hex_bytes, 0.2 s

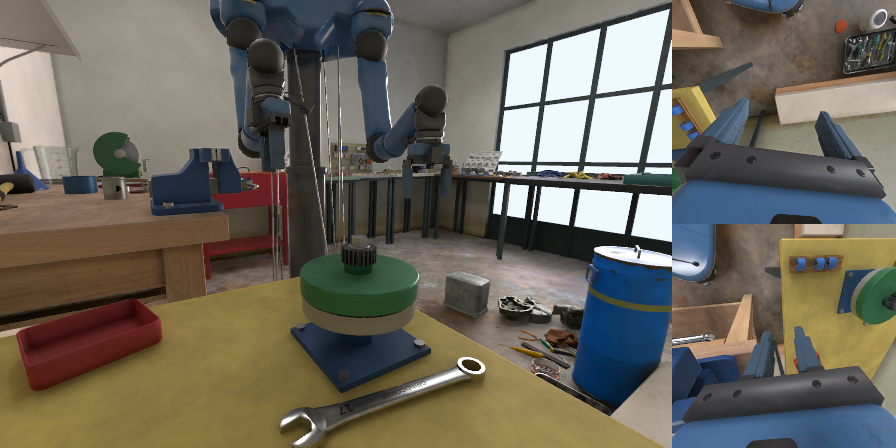R -132 12 664, 8 98 -21, 63 -21 -75, 30. L 232 84 800, 0 100 0, 98 0 21, 94. Base. Camera 248, 0 20 98, 100 -1 0

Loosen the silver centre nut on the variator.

800800800800800800AD58008008008008008000008C383A83F
